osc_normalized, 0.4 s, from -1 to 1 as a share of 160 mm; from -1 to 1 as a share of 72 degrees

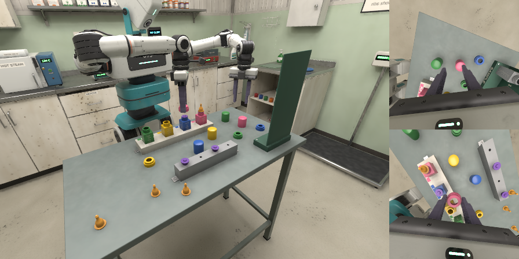R 393 13 176, 0 -1 -100, 74 -68 0, 46. L 461 342 140, 0 -1 -100, 93 36 0, 50. Base. Camera 1004 -437 485, -67 56 -49, 65 76 -3

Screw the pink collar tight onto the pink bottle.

[-0.150, 0.559, 0.117, 0.002, -0.007, 0.147, 0.44, 0.071, 0.179, -0.179, 0.002, 0.000, 0.046, 0.22, 0.000, 0.000, 0.000]
